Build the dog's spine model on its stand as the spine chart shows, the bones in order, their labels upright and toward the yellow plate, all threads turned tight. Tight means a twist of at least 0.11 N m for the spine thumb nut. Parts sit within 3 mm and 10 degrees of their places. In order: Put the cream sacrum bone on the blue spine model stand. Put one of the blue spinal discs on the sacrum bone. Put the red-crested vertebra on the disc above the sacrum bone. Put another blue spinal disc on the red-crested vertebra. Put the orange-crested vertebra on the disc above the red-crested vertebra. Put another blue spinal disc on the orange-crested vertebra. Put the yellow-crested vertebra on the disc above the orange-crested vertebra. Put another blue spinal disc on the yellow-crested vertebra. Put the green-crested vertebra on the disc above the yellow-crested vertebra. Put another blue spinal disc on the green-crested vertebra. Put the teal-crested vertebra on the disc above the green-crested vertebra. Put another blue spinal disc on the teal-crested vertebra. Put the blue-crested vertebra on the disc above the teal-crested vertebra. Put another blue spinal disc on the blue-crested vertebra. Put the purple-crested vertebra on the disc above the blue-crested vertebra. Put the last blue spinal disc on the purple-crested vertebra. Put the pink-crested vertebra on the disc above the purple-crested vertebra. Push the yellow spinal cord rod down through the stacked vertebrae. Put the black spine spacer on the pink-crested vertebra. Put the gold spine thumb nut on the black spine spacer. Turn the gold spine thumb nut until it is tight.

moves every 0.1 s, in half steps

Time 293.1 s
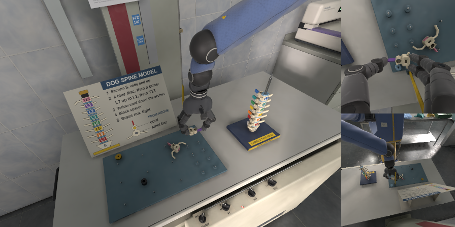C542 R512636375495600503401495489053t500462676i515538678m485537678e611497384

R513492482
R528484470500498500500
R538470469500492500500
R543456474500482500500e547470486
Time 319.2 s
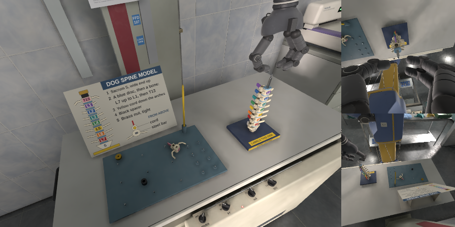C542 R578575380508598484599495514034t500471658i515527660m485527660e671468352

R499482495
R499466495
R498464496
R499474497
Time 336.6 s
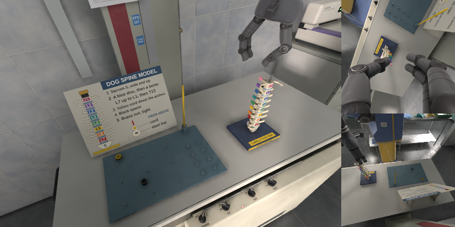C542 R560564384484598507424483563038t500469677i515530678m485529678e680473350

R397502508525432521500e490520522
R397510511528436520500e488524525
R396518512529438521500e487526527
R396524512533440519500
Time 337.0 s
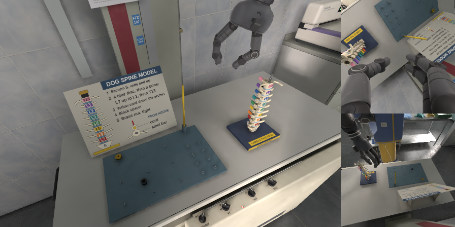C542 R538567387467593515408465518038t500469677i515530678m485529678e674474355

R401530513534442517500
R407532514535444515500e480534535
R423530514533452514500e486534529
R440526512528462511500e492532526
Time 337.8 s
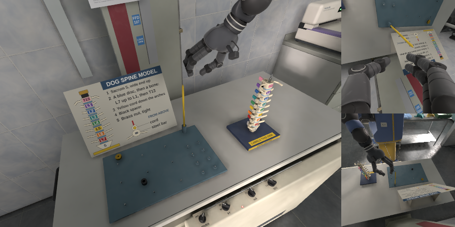C542 R515576393448582523417459462038t500469677i515530678m485529678e666481365

R498498496
hold
R496500495t500505500i500495500m500495500
R487502486
R476506477500498500500t500505500i500495500m500495500
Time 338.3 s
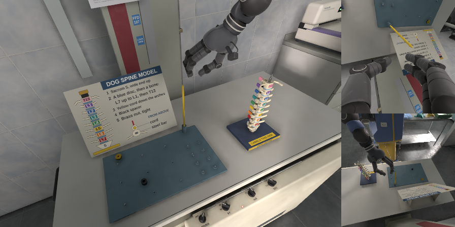C542 R514577392448582523417458462032t500472677i515527678m485526678e665482365

R469508469t500503499i500497499m500497499
R469510466t500508497i500494498m500494498
R469512469t500501500i500499500m500499500e470496508
R472514477m500501501e472498509
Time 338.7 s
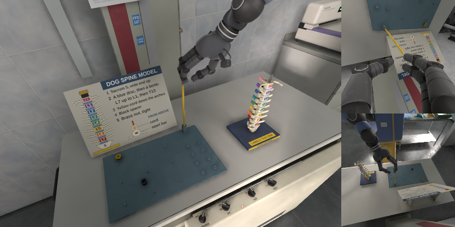C542 R508580386448582523418458462021t500478675i515522677m485521677e658480367

R474518485e474506513
R478520494e479512516
R482520499e483514513
R484518500e486514513
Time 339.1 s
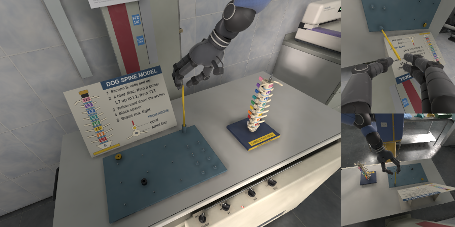C542 R503584385448582522418458462025t500476676i515523678m485523678e652480370

R488514500e492514509
R493508501e496510507
R496504500
hold
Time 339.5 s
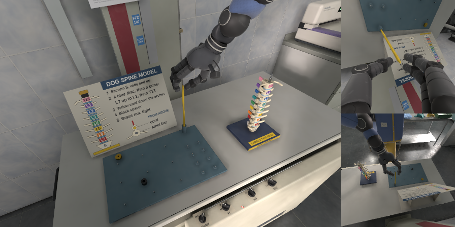C542 R501587385448582522418458461025t500475676i515523678m485523678e650481371

hold
hold
R500496496t500505500i500495500m500495500
R500494496
Rt500505500i500495500m500494500
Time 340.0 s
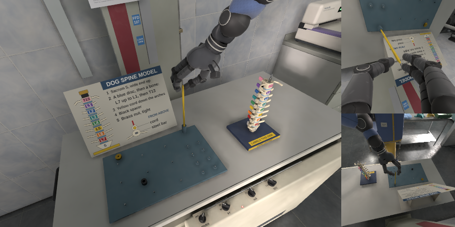C542 R502587385448582522418458461019t500479677i515520678m485520678e650482371

Rt500505500i500495500m500494500
Rt500505500i500495500m500494500
Rt500505500i500495500m500494500
Rt500505500i500495500m500494500
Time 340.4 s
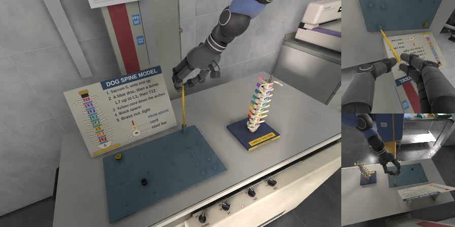C542 R502587385448582522418458461005t500485676i515514678m485513678e650481371

Rt500505500i500495500m500494500
Rt500505500i500495500m500495500
Rt500501500i500499500m500499500
Rt500502498i500497498m500498498
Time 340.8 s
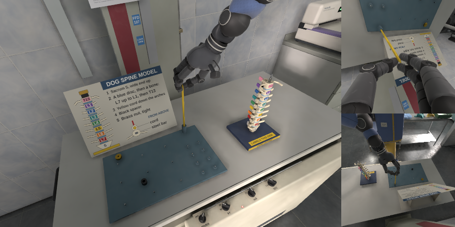C542 R502587385448582522418458461000t500489677i515512679m485508679e650481371

Rt500505497i500495497m500496498
R499492497t500507496i500494497m500495497
R500484496
R500476496t500506498m500498499
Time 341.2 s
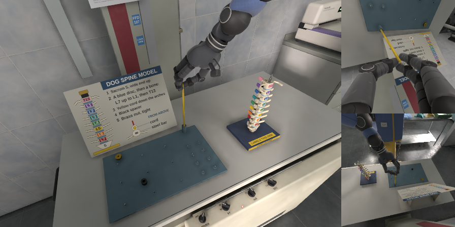C542 R502585385448582522418458461000t500490675i515511678m485504676e650481370

R500472496i500494498
R498472496
R498476496
R499484497
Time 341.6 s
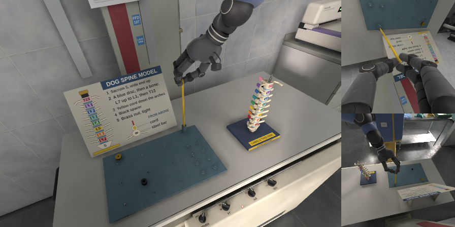C542 R502580385448582522418458461000t500490676i515511678m485504676e651479369

R499492497
hold
hold
R499486497e505494496
R500472496
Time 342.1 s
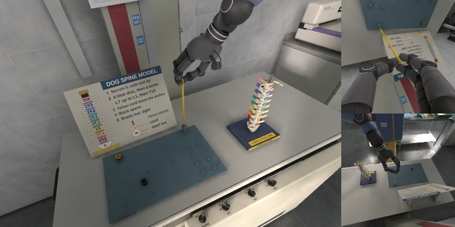C542 R502579385448582522418458461000t500490676i515511678m485504676e651478368

R499462495
R503460495
R519468499
R538476501e548504484
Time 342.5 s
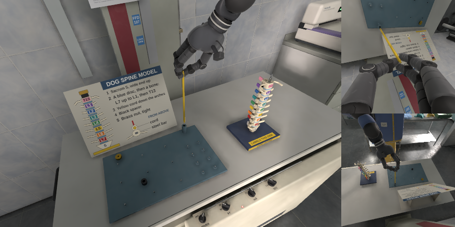C542 R504572385448582522418458461000t500490676i515511678m485504676e655476366

R556474502e566508478
R564468500e577512475
R565458498e576512472
R563452499e572510470
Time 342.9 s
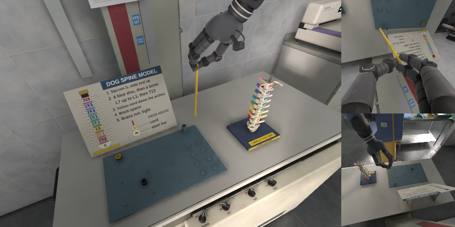C542 R517566386447582523418458461000t500490676i515511678m485504676e669477360

R557446498e566508469
R554442498e562508468
R552440497e557508468
R552438497e556506467
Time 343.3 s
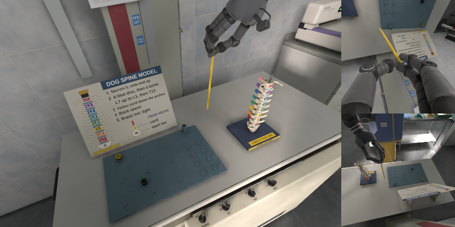C542 R529554386447582523418458461000t500490676i515511678m485504676e683478353

R551436499e551506467
R549434498e547520478
R548434497498500499500e544532488
R548434497
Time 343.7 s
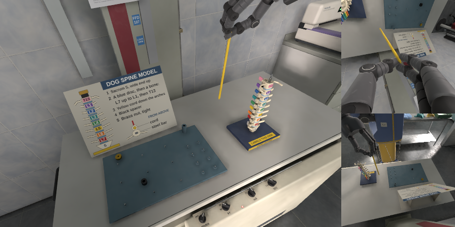C542 R540541386447582522418458461000t500490676i515511678m485504676e693481347

R548434497
R547432494
R545434494
R546434496e525518489
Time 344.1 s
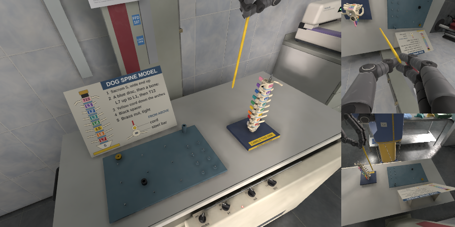C542 R551527385447582522418457462000t500490676i515511678m485504676e700483342

R549436498e523520492
R552438497499500497500e525512484
R555440497e525506477
R556444495e525506477
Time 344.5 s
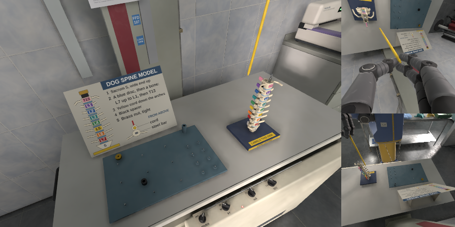C542 R563515385447582522418458462000t500490676i515511678m485504676e705486339

R557458498e527514481
R553474500499500497500e527518485
R543492501e525522489
R531506502e520524493
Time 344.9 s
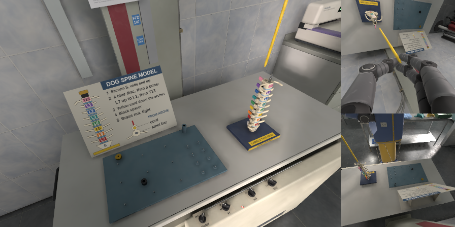C542 R574509386448582521418458462000t500490676i515511678m485504676e711489335

R519512499e515522497
R508510498498502499500e510514499
Re504508500
hold
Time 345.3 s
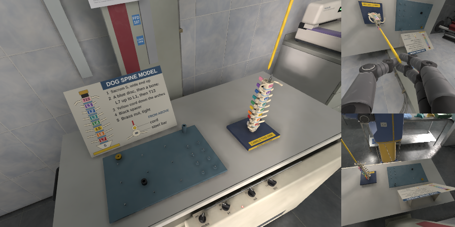C542 R577512386448583521417458463000t500490676i515511678m485504676e712491335

R499496495501500498500
hold
hold
R499498497
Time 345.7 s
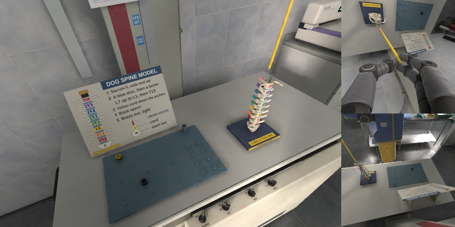C542 R577512386449583521417458462000t500490676i515511678m485504676e712490335

hold
hold
R499500495
R499504490
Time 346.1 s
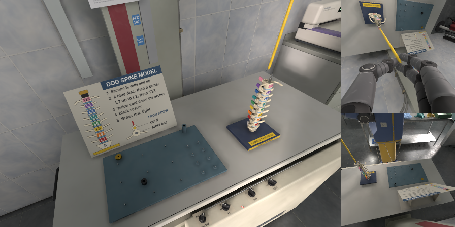C542 R577512386449583521417458463000t500490676i515511678m485504676e712491335

R499508490
R500510491
R499514493
R499516493
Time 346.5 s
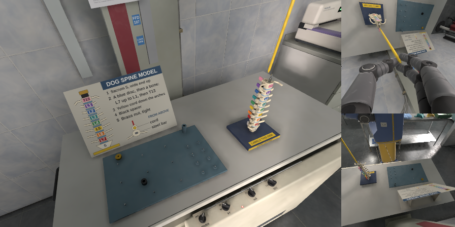C542 R577515385449583521417458463000t500490676i515511678m485504676e713493335

R499514495
R499512495
R499510495
R498510496
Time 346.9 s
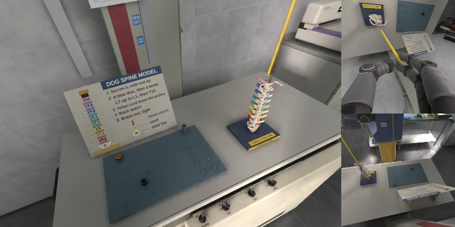C542 R577519385449583521417458463000t500490676i515511678m485504676e714495335

R498512496
R498514496
R500514496
R500516496
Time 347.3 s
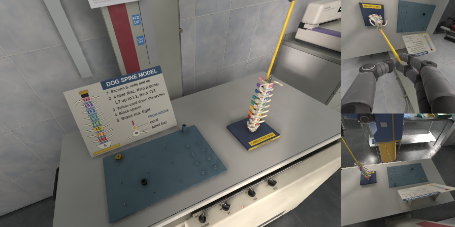C542 R577522385449583521417459462000t500490676i515511678m485504676e715497336

R499520495
R498520496e513518498
R498512496e512514495
hold
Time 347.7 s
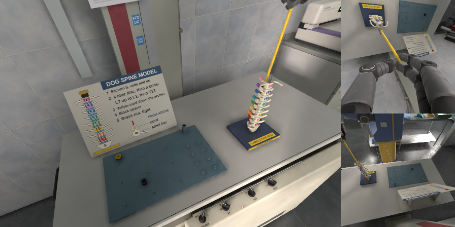C542 R577526385449583521417458463000t500490676i515511678m485504676e716499336

hold
R499496497
R499500497
R499516497
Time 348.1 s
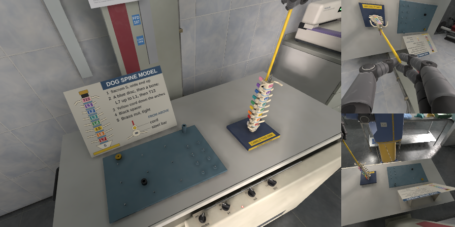C542 R577526385449583521417458463000t500490676i515511678m485504676e716499336

R499534497
R498550499499504502500
R499560502499508502500
R499566502500510500500e516536500
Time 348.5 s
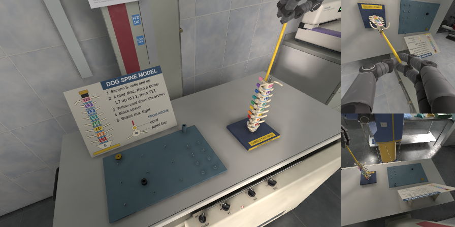C542 R577537385449583522416458465000t500490676i515511678m485504676e718505337

R498566499500512500500t500505498i500493497
R498564496500516500500
R500566496500516500500
R500566496501516498500
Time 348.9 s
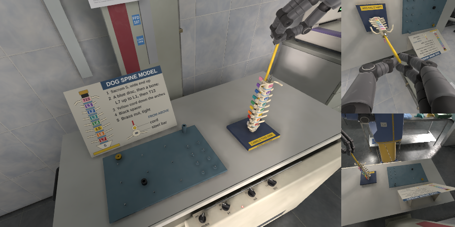C542 R577552386452583527413458474000t500490676i515511677m485504676e719510338

R500564496500516500500e510526499
R499564495502514501500
R499564495502510501500
R499566495500508500500
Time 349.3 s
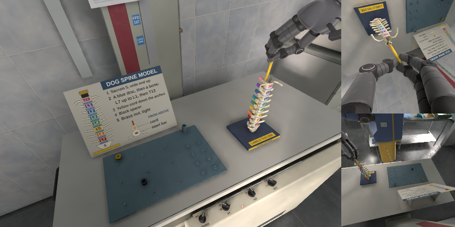C542 R577566386454583532411458483000t500490676i515511677m485504676e720514339

R500564496
R500554496
R500544496e509526496
R498530496e507514495
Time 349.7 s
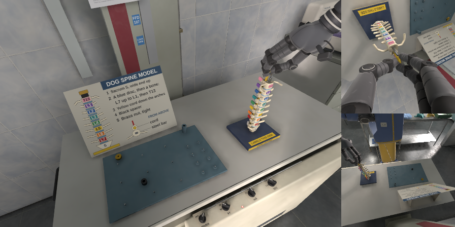C542 R578579386455583533411458485000t500490676i515511677m485504676e721519340

R498516496e507514495
R500508496
hold
hold
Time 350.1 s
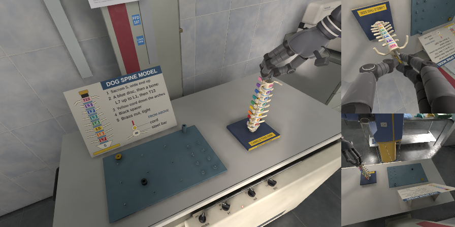C542 R578581386455583533411458485000t500491675i515511678m485504676e721520339

Rt500502499i500494498
Rt500501500i500498500m500499500
Rt500499500i500501500m500501500
R498498496501500498500t500498500i500502500m500502500
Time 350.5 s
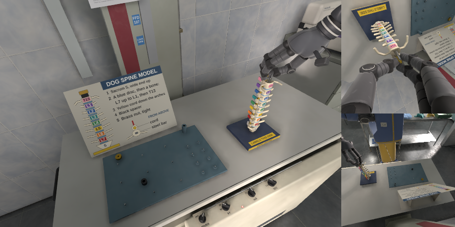C542 R578581386455583533411458485000t500491675i515513678m485505676e721520339

Rt500496500i500503499m500504500
Rt500494501i500504500m500505500
R500498496t500484501i500511500m500515501
Rt500481502i500508500m500514501
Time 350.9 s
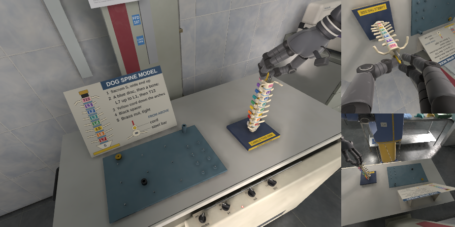C542 R577581386455583533411458485011t500484674i515520678m485515677e721520340

Rt500480502m500511501
Rt500493501
Rt500501501m500503501
Rt500504500
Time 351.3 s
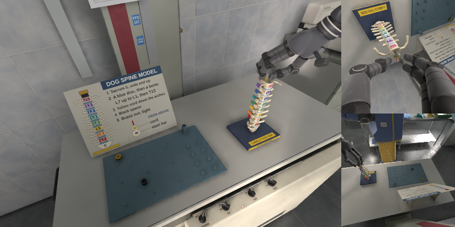C542 R578582386455583533410458485028t500472677i515523678m485523678e721520340

Rt500503500
Rt500502500
hold
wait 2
R501488494
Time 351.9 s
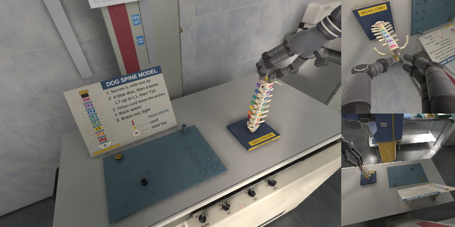C542 R578581386455583533410458485026t500475677i515523678m485523678e721520340

R505478491
R511462488
R516450484
R517440482
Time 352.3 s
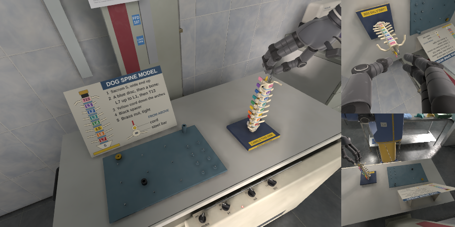C542 R581573383455583533411458484026t500475677i515523678m485523678e723520338

R514436483
R503446483496500495500
R488462481494498490500e477450508
R467474477493496484500e457422519
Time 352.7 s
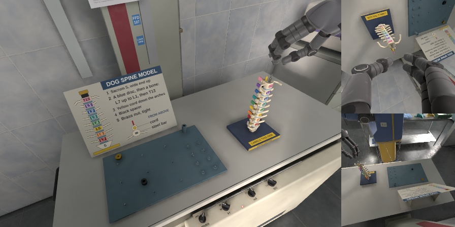C542 R581564380459586531409461485026t500475677i515523678m485523678e721513337

R451482470491496483500e440414528
R433498460489496482500e421408538
R421514453489496482500e406410543
R417526452490496485500e401420545
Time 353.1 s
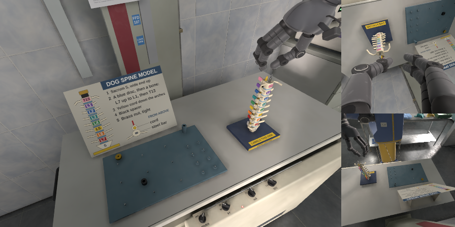C542 R566565372469592523405472485026t500475677i515523678m485523678e703492345

R416534454491496488500e398436545
R417540455493496489500e395448546
R420542459494496490500e396460545
R422544460493498492500e396470542
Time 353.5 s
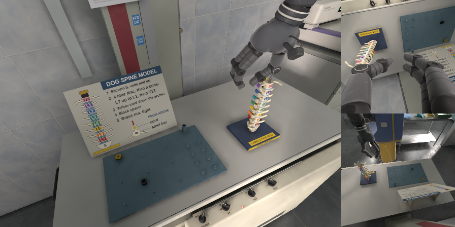C542 R549574363478596518403480484026t500475677i515523678m485523678e678477355

R422548460494498494500e394478541
R421550462494498494500e391486542
R419550461494498494500e388492540
R421550462496498495500e388498535
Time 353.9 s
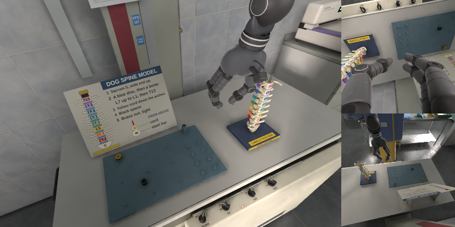C542 R532586355483598513402485484026t500475677i515523678m485523678e651471364

R422550463496496495500e390504532
R422550463496496495500e386510530
R421550464496498495500e388516526
R421550464496498495500e389520522
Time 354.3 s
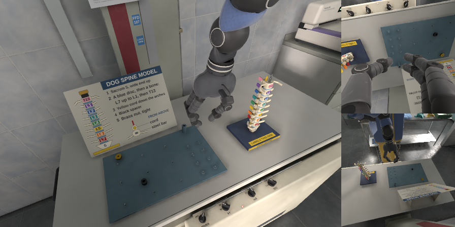C542 R515597348488599510402489482026t500475677i515523678m485523678e625471369

R422552463496498495500e391524518
R422552463498498496500e390528515
R422552463498498496500e392532512
R420552463496498495500e392534508
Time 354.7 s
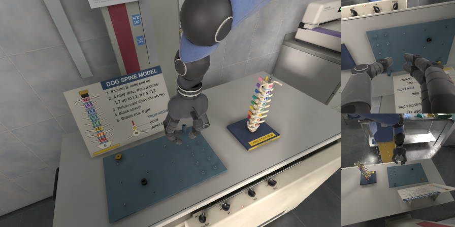C542 R498609340492599507402493481026t500475677i515523678m485523678e599476372

R420552463496498495500e394538504
R421552464497498498500e399540500
R422552463497500498500e402542495
R422552463498500496500e401544492
